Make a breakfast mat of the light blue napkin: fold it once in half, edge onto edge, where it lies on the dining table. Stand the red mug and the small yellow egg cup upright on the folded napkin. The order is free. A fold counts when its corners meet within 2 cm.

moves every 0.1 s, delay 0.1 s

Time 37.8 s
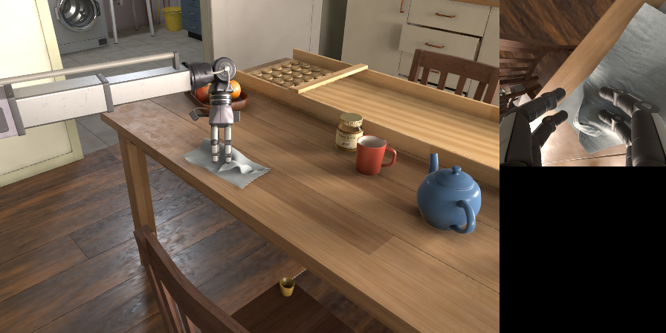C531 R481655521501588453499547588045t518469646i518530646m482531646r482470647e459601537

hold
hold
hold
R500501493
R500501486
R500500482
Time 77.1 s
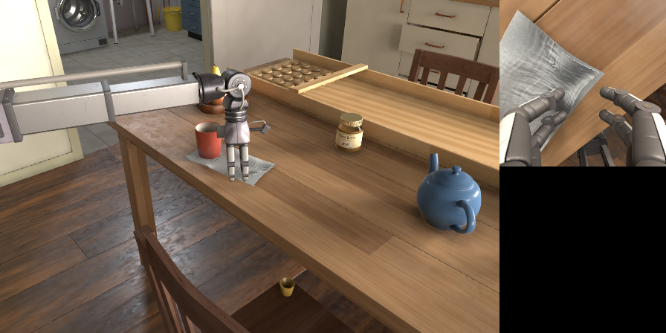C531 R493659508501599483508483402047t518468646i518531646m482532647r482468647e469599510

R508500487
R509500486
R509500487
R508500487
R507500487
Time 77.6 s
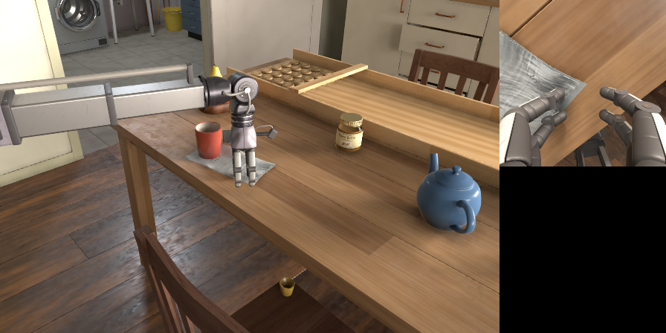C531 R498659501501599483509483402047t518468646i518531646m482532647r482468647e473599504

R507500486
R507500485
R506500486
R506500486
R506500487
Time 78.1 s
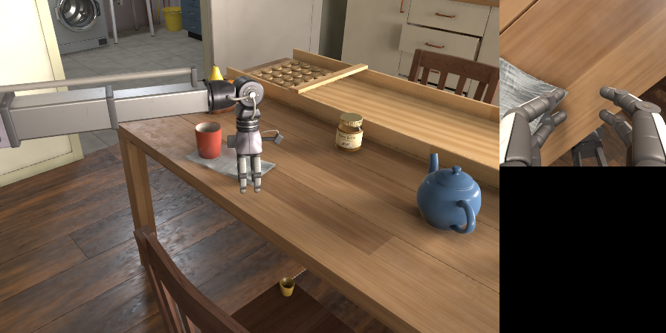C531 R501659494501599483508483402047t518468646i518531646m482532647r482468647e476599497

R504500491
hold
hold
hold
R500497500
R500491500e499491501
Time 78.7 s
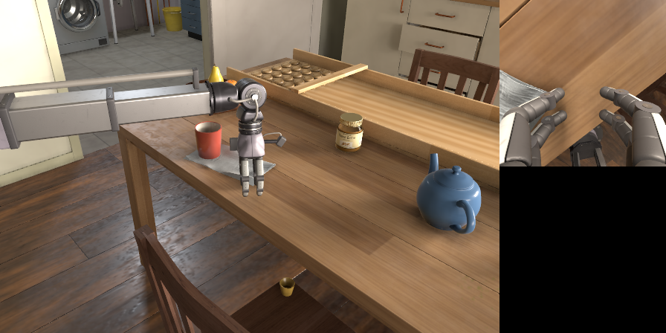C531 R502659492501599483508483402047t518468646i518531646m482532647r482468647e477598496

R500482500e499483501
R500477500e499478501
R500475500e499476501
R500480500e499480501
R500489500e499489501
